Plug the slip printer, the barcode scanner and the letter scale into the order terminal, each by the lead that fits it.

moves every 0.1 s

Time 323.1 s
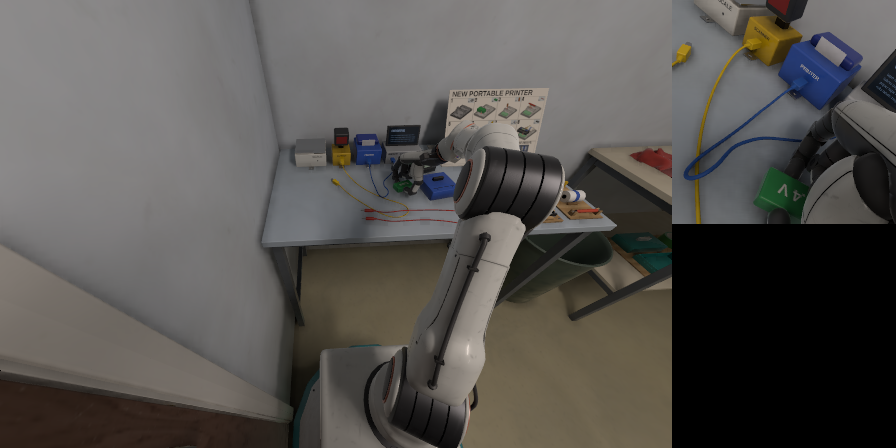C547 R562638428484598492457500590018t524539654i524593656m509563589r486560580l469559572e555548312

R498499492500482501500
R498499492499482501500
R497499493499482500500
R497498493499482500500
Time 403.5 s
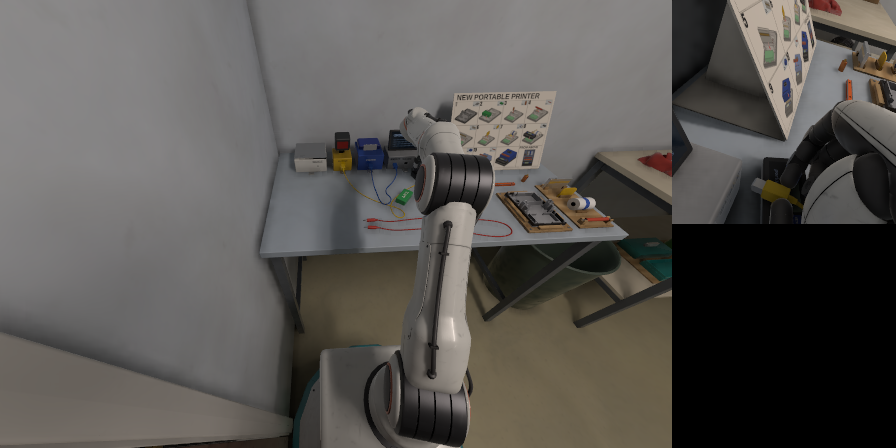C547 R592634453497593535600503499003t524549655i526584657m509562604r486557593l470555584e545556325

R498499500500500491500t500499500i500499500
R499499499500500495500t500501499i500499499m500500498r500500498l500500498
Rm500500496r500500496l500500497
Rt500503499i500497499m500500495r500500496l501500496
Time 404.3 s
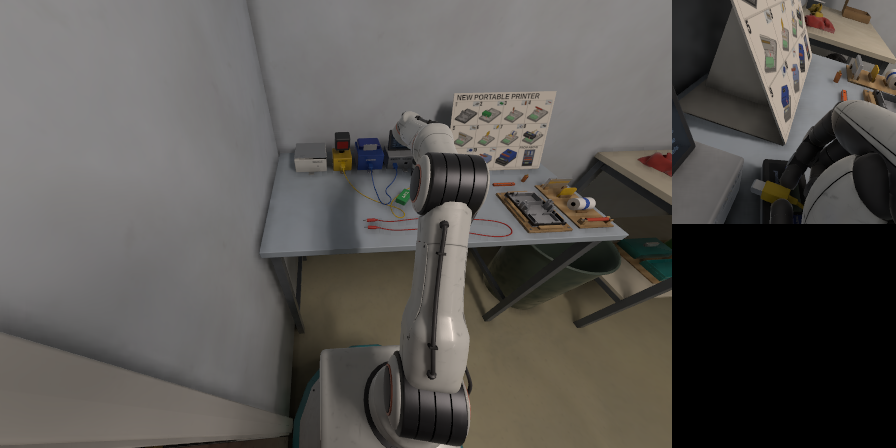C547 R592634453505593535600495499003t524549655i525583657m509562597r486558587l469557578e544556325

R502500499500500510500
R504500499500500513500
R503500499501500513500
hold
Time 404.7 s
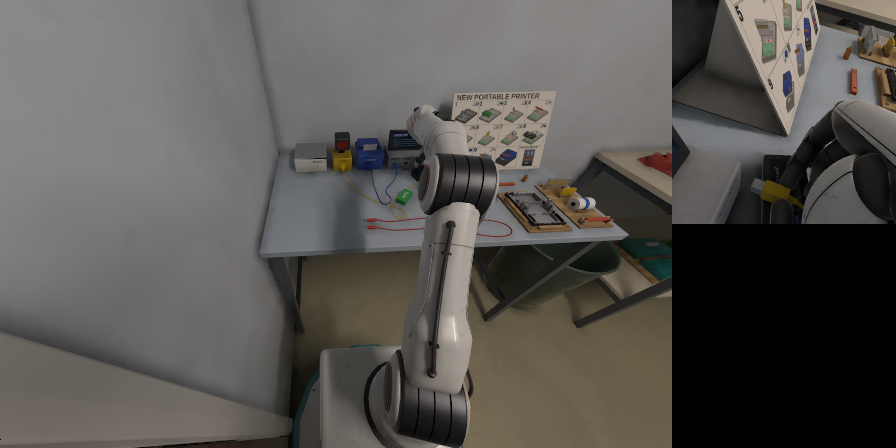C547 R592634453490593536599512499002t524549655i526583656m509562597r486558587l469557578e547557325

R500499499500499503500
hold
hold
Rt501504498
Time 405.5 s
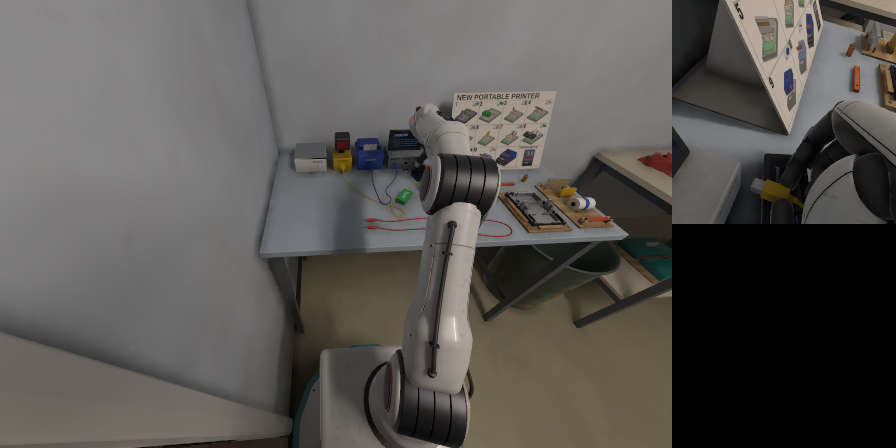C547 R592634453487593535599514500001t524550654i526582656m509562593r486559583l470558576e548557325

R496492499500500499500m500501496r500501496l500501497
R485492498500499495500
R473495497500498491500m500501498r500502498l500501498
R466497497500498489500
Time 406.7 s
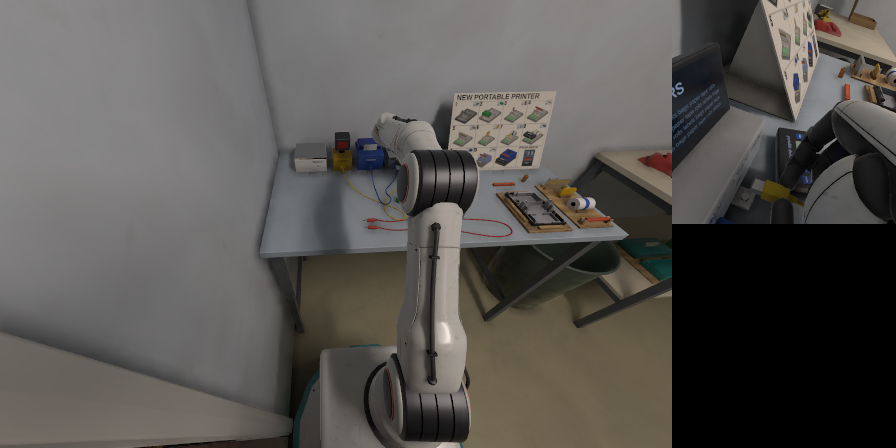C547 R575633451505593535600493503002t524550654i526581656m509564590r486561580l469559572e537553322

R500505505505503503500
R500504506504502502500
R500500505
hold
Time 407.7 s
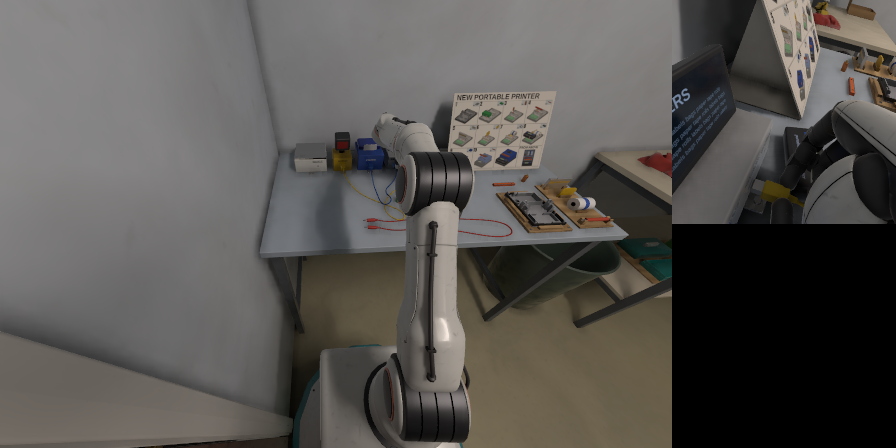C547 R575635455504592539600496500002t524550654i526581656m509564590r486561580l469559572e537555325

R500499504t503513494m500500499r499500499
R500499504500500501500
R499499504
hold
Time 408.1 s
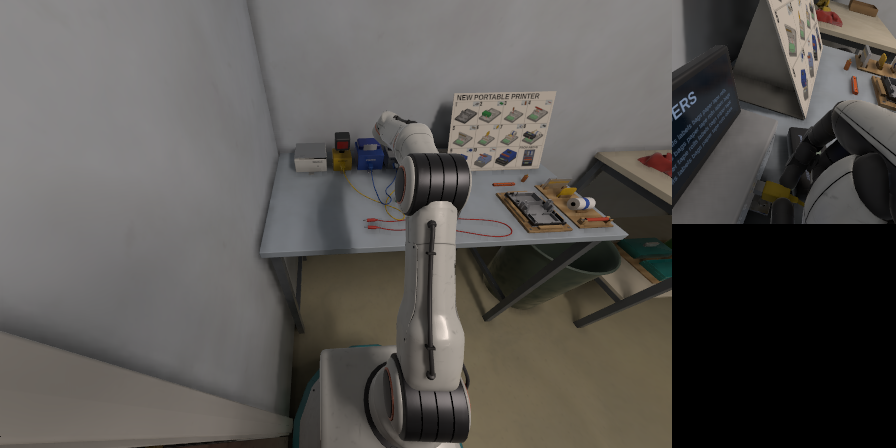C547 R574635456502593538600497501002t523550654i526582656m509564589r485561579l469559572e537557326

hold
hold
R500500500t503511495i501492496
R500500499500500501500t503509496i501494497
R500500499500500504500t503507497i501495498
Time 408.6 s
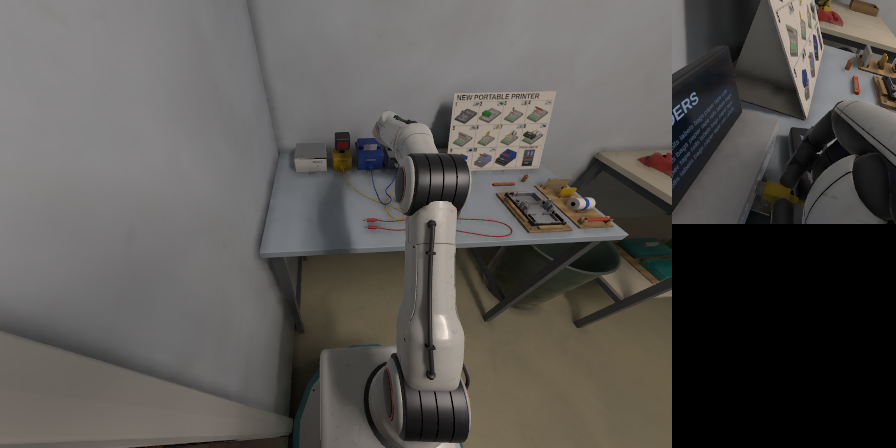C547 R574635457501592538600498501002t523550654i526582656m509564589r485561579l469559572e538557326

R501499499500500506500t503506497i501496499
R501499500499500507500t502505498i500497499
R501499500499500507500t502505498
R501499499500500505500t502504498m500500501
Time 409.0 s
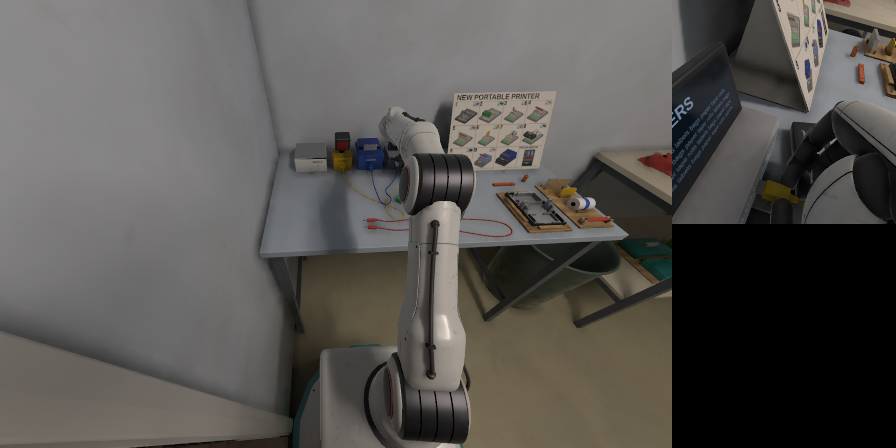C547 R574635457494593537600506501002t524550654i526582656m509564589r485561579l469559572e540557326

Ri500498500r500500501
R500499499m500500502l501500501
Rr500500502l501499502
Rt502506498i501496499m500499503r500499502l501499502
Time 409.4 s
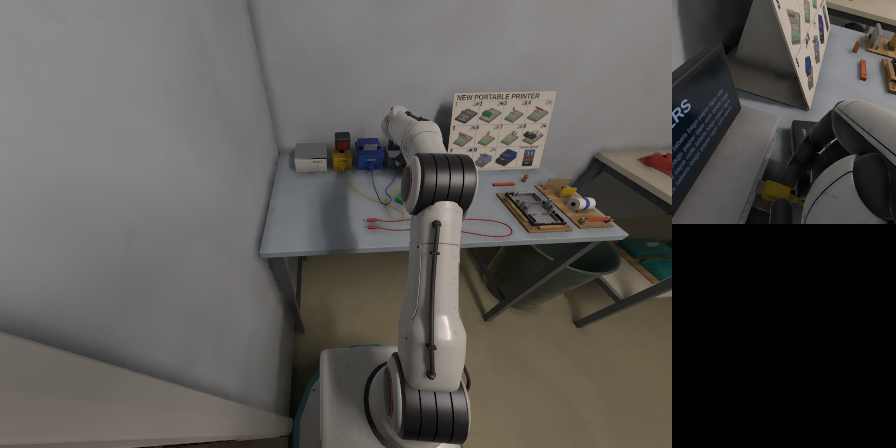C547 R574635457491592538600509501003t525550654i525583657m509564591r486561581l469559574e540557326

Rt502510495i502491496m500499503r500499502l501499502
Rt503516492i503486493m500500501l501500501
Rt502517492i502485493m500501498r500501499l500501499
R500499500i502485492m500501497r500501497l500501498
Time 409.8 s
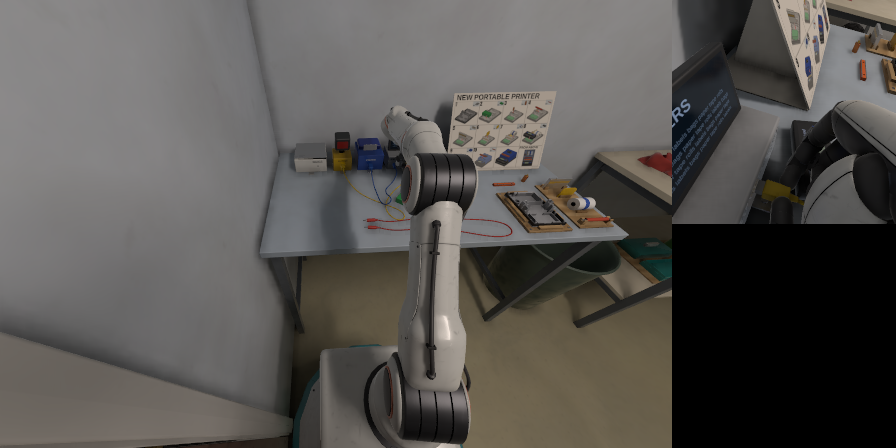C547 R574635457491592538600509501001t524551654i525582657m509564591r486560582l469559574e540557326

R500499501500500500500
R500499503500500499500t503516492
R499499504m500500499r500501499
R499498505
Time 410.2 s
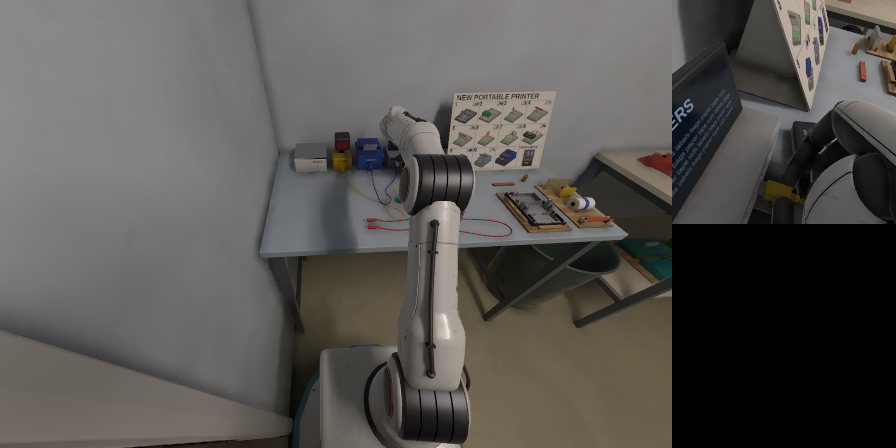C547 R574635458493592537600508500001t523551653i525582657m509564590r486561580l469559573e540558327

R498498506
R498499507
R498499507
R498499506
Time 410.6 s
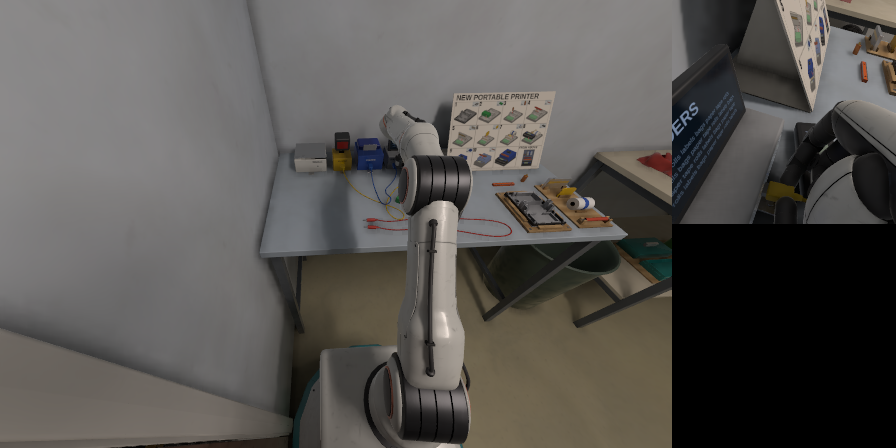C547 R574635459492592538600508500000t521552652i525583657m509564589r486561580l469559573e540559328

R498499505t505514494i503484491l500501499
R498499505
hold
hold
R497499504500501500500
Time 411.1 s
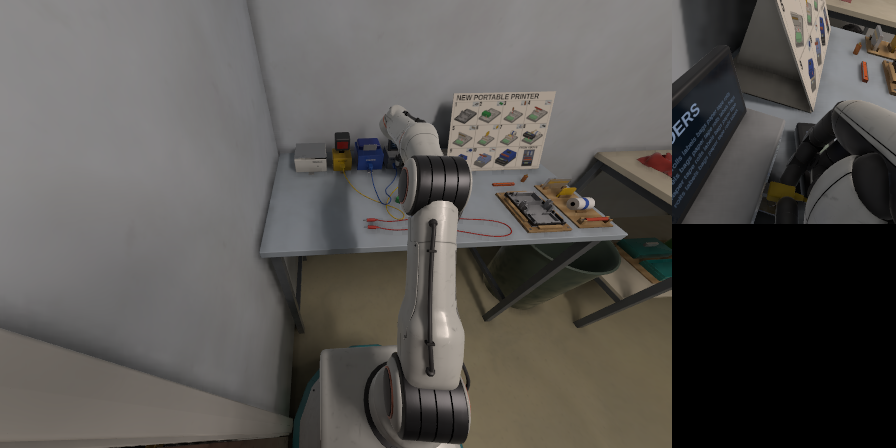C547 R574635459492592538600508500000t520552652i525583657m509564589r486561580l468560572e540559329

R496500503500503500500
R495500504
R496500505
R496499506
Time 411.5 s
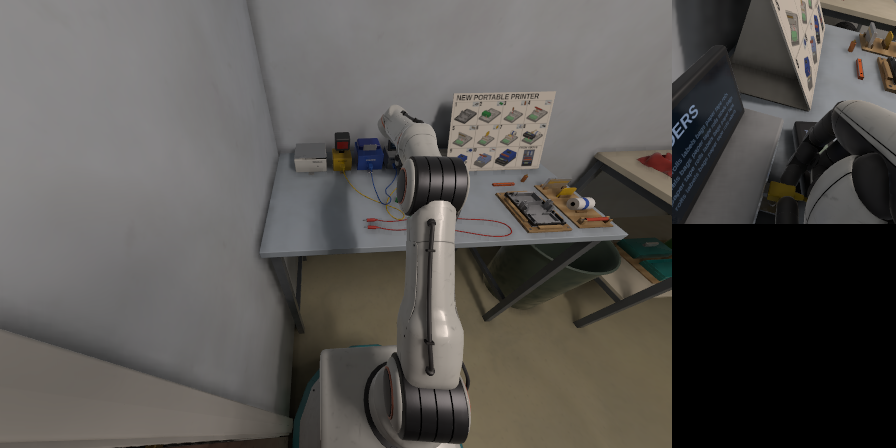C547 R573635459493592538600509496000t520553652i525583657m509564589r486561580l468560572e539560329

R496499506
hold
hold
R497500505499500500500t507515494i504482490
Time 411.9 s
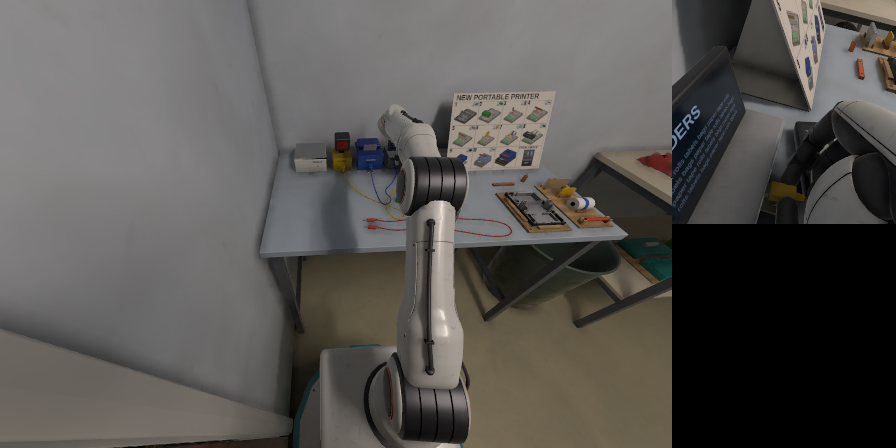C547 R573635460493592538600509496000t520553652i525583657m509564589r486561580l468560572e539560330

R497501505499501500500t507516493i504480489
Rt507517493
R497500504
R497500503500500500500
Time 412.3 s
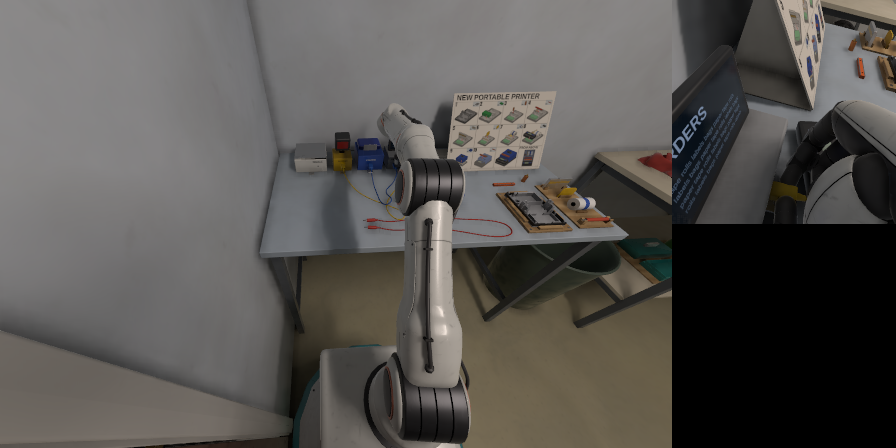C547 R573635461494592538599509495000t522553652i525583657m509564589r486561580l468560572e539562331

R497500504t505517492
hold
hold
R499499500
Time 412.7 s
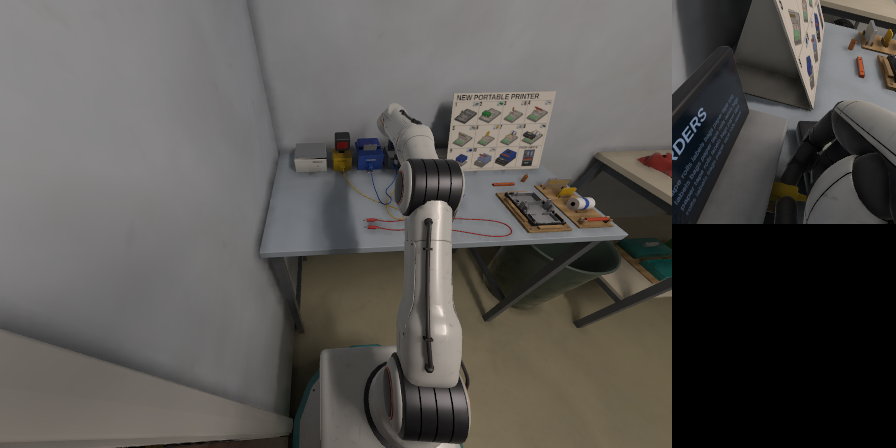C547 R573635461493592538599509495000t521553652i525583657m509564589r486561580l468560572e539562331

R500499497
R500498496
R500498496
hold
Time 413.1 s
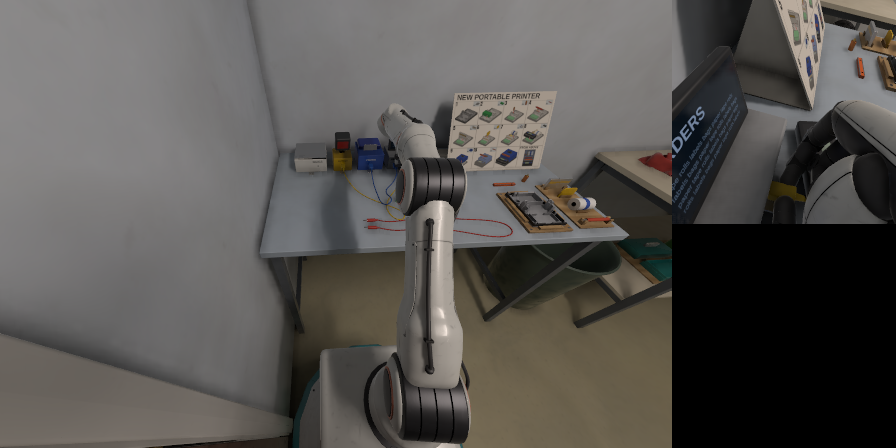C547 R573635460494592538599509495000t523552653i526583657m509564589r486561580l468560572e539561330

hold
R500498498t502509496i502490495
R500498499t499500500i500499500
R500498499500500502500t500499500i500501500
R500498499500500503500t500499500i499502500
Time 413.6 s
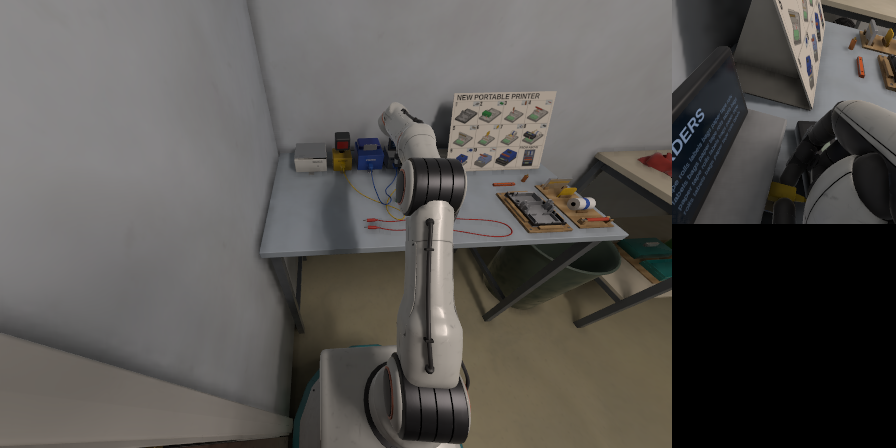C547 R573634460493592538599510495002t522551653i526584658m509564589r486561580l468560572e539561330

R501498499500500503500t501498499i500502499
R501496499500500503500t501498499i500502499
R501493498
R501489497500500501500t500499500i500501500m500499502r500499501l500499501
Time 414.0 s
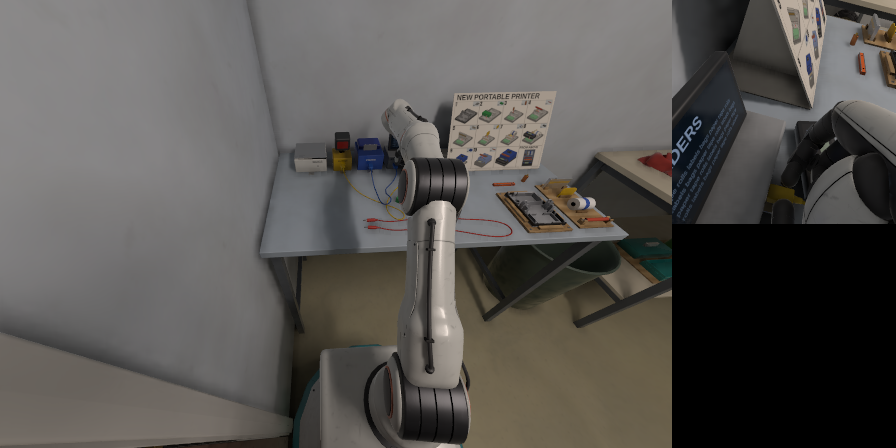C547 R573633460489592538599514495006t523548653i526587656m509564589r486561580l468560572e540561330

R500482494t501499501m500499507r500497504l501498505
R500478492t501498502m500499508r500498504l501497507
R500484494m500500509r500498509l502496506
Ri499500500m500500508l501498505
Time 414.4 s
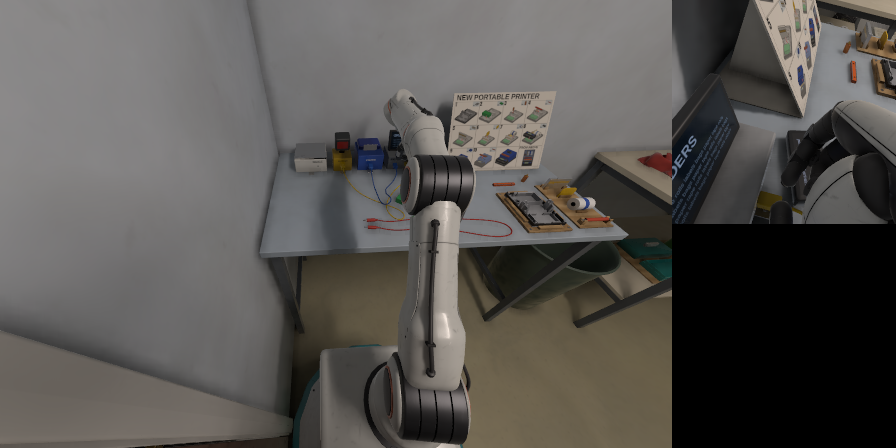C547 R573626458489592538599514495007t524546654i526587657m509563598r486558586l469556579e540558327

Rm499499506r500500505l501499504
Rm499500503r500500503
R499499498t500503500i500497500m500500502r500499504l500500503
R491499495500497497500t501505500i501495500
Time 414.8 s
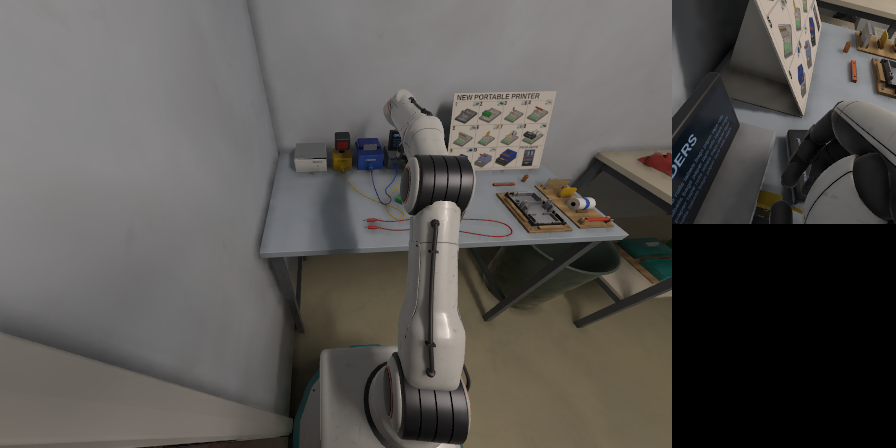C547 R573626457489592537599514496005t524548655i525586657m509562605r486557593l469555584e540558327

R481499492499495493500i501495500
R476499490498494491500t500503500i500495500
R478502490498494491500t500499500i500499500
R482509491499495493500t500501499i500497499m500500499r500500499l501501499
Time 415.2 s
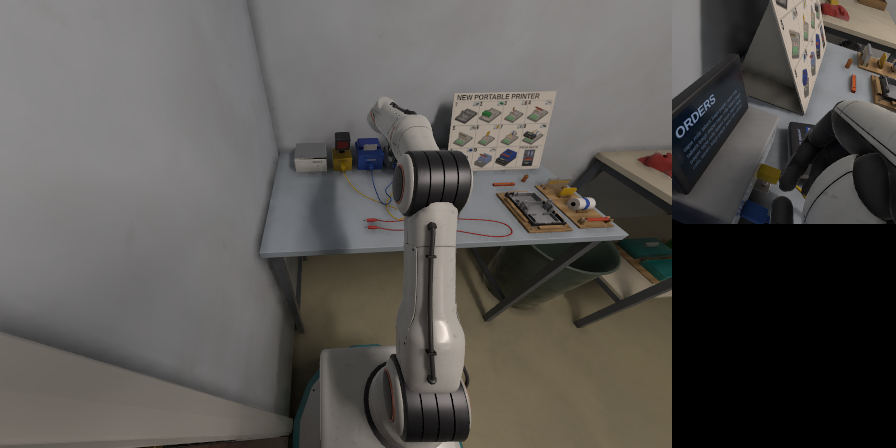C547 R564627453497594535600501504000t525551654i526582657m509562605r486557594l469555585e536554323

R487517492499497495500t500501500i500499500m500500501r499500500l501500500
R493518496t500501500i500498499m499500500
R498515499t500504499i501496498m500500498r500501498l500500498
R500508503t500501500i500499500m500500501r500501500l500501500
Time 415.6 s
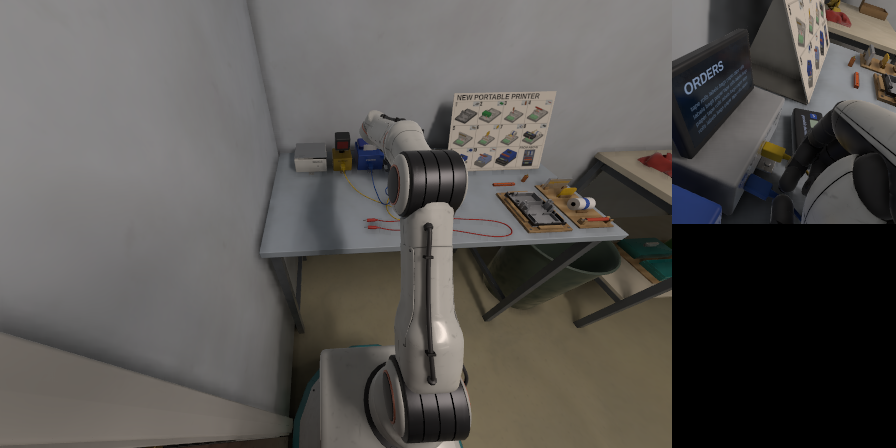C547 R562634452500594534600498506000t525553654i526579656m509562604r486557593l470555584e533554323

R500502506t500502499i500498499m500500499r500500499l500500499
R500498506t500499501i500502501m500500502r500500501l501500501
R500499505
R500498506r500500501
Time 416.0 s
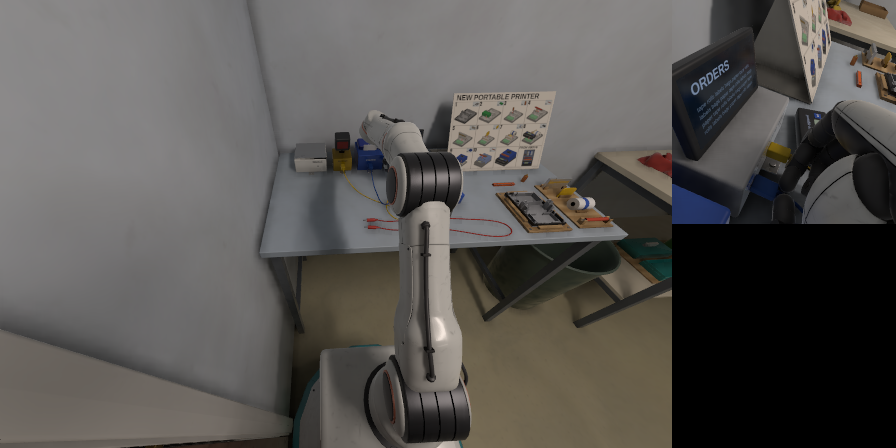C547 R562635455500594534600498506000t524554654i526580656m509561605r486557594l470556584e533556325

R499498506501499500500i499501501
R499498506
hold
hold
R500498499t502498502i499502502
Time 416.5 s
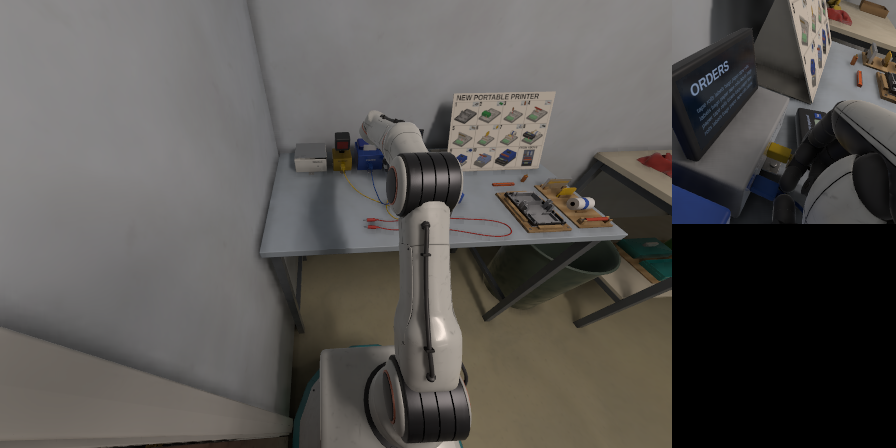C547 R562635455499594534600499506000t523554654i526580656m509561606r486557594l470556584e533556326

R500497494
R500496493t502499501
R500494493i500499500
R501489494t499501499i500499499
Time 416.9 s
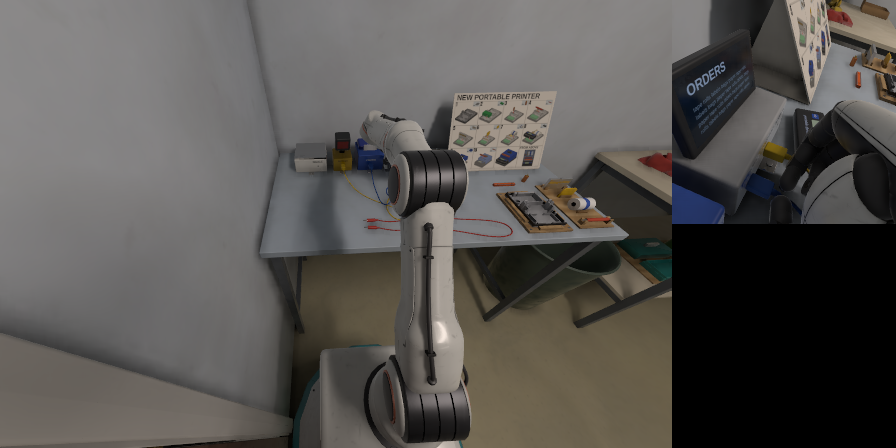C547 R562633452499594535600498506000t525552656i525581658m509561606r486557594l470556584e534553322

R501486495t499501499
R501484495
R501483495
R501488497
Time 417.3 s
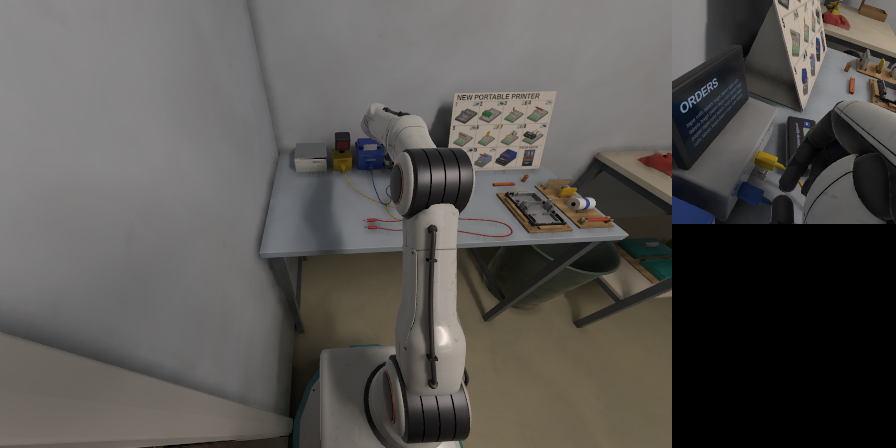C547 R562627451499594535600498507000t524553655i526581657m509561606r486557594l470556584e534551320

R500496498
hold
hold
R496487489500493501500t500497500i500503500
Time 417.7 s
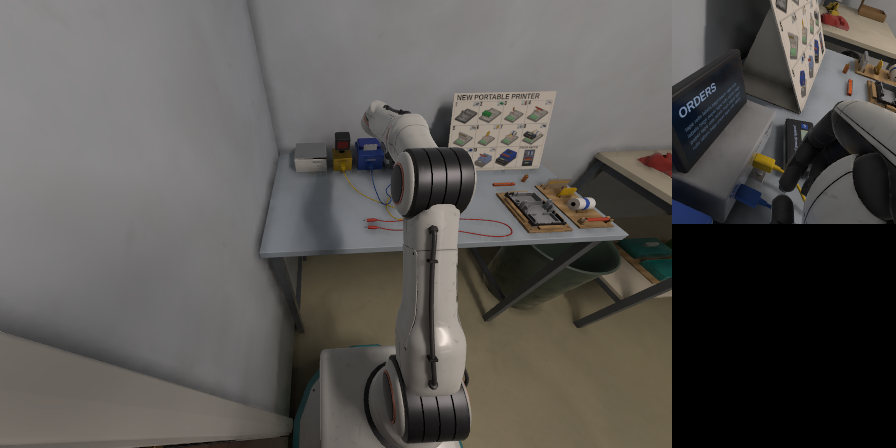C547 R562626450499594534600498506000t524553655i526581657m509561606r486557594l470556584e534551320

R492477478500487502500t500492500i499508500
R491472472501483502500t500491500i499509500
R490478471501482503500
R489482471500482503500t500497500
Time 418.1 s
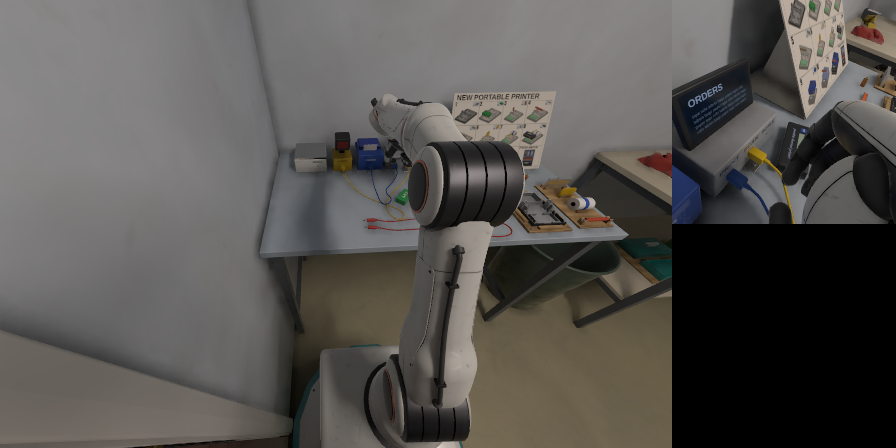C547 R557617440489593534596501529010t524544655i525590657m509561606r486557594l470556584e535540303

R488485471500481503500
R489489471500481503500
R490494471499482503500
R489497471498482503500
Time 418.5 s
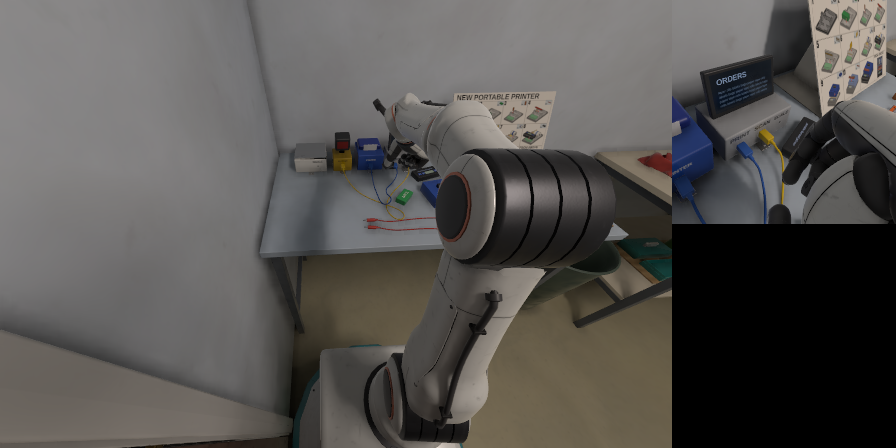C547 R552613430478593530586503552012t524543655i525590657m509561606r486557594l470556584e537533286

R489498471498481504500
R489499472499481504500
R489499473499481503500
R489499472499481503500
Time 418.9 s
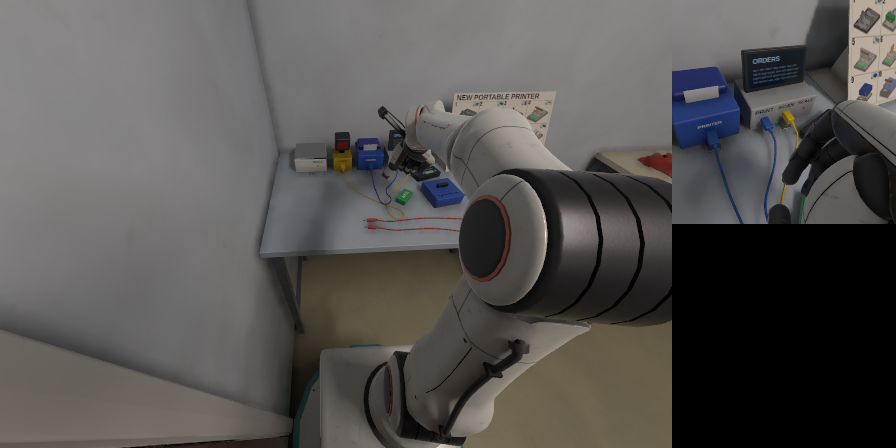C547 R546613416466592519565508576012t524543655i525590657m509561606r486557594l470556584e537531275

R489499472498481503500
R488502472498481504500
R488505472498481504500
R488509473498481503500
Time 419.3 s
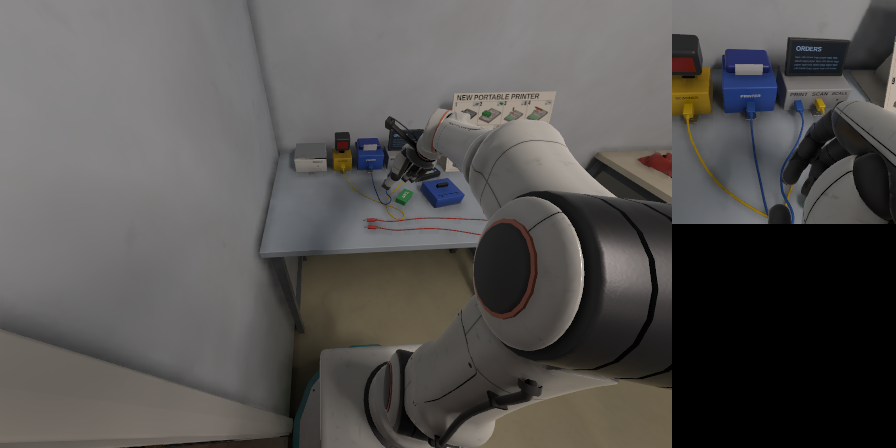C547 R540614403459591507541511590012t524543655i525590657m509561606r486557594l470556584e537531268

R487512473497481503500
R487515473497482503500
R487516473497481503500
R487516473497480503500
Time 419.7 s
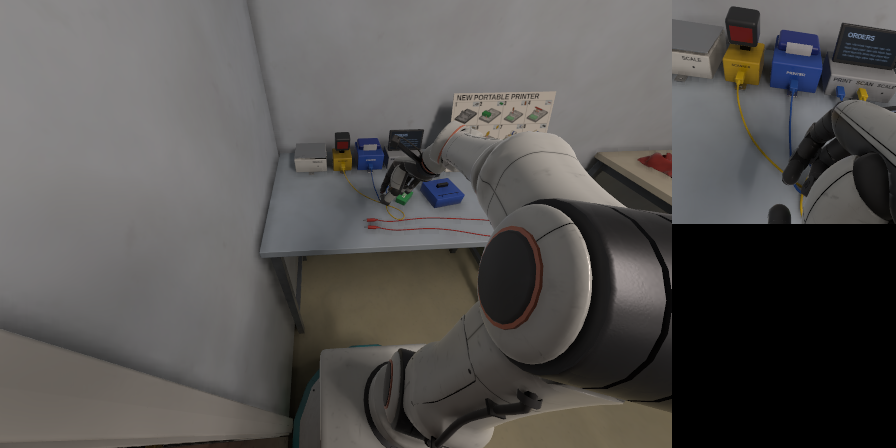C547 R535619392457590495518514597012t524543655i525590657m509561606r486557594l470556584e536530266

R487515475497482503500
R492509484497489502500
hold
hold
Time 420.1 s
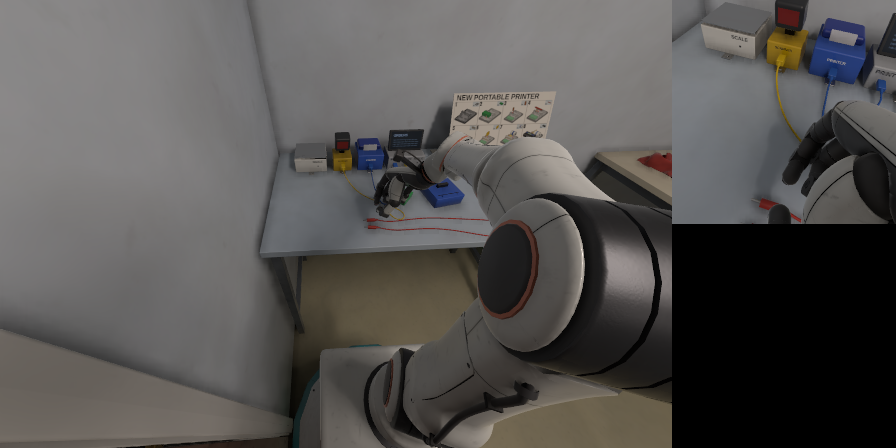C547 R531624383457589484497517599012t524543655i525590657m509561606r486557594l470556584e537530267

hold
hold
hold
hold
R500501500
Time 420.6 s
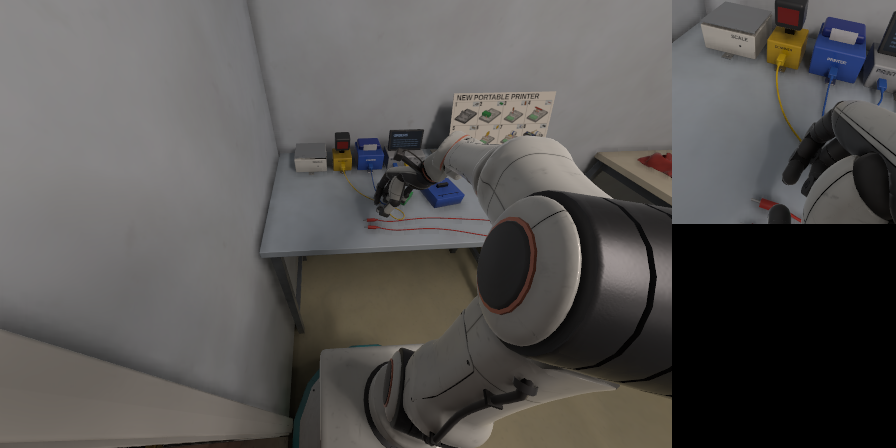C547 R531624383457588483497518598012t524543655i525590657m509561606r486557594l470556584e537531268

hold
hold
R500499499
hold
R497509500500499499500t500503499i500499499
